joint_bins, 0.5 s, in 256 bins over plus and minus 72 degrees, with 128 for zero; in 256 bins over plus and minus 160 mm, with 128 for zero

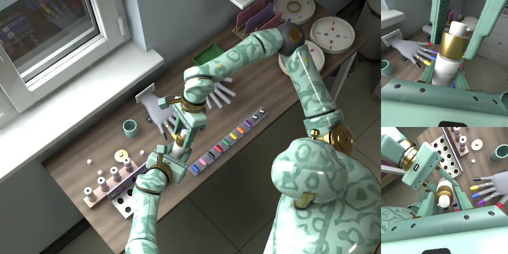R joints -29 139 70 104 -76 78 -16, 558 -113 949, 11 40 -91, 78 -61 -17, 50. L joints 136 18 -120 96 -1 28 -98, 562 -106 884, -5 -89 -46, -99 10 -9, 41. Torso joints 102. Base. Camera 247 445 2164, 22 -43 -88, -92 -39 -4

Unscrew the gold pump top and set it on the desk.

133 129 121 128 134 124 231 116 129 132 129 151 142 71 144 72 129 128 128 128
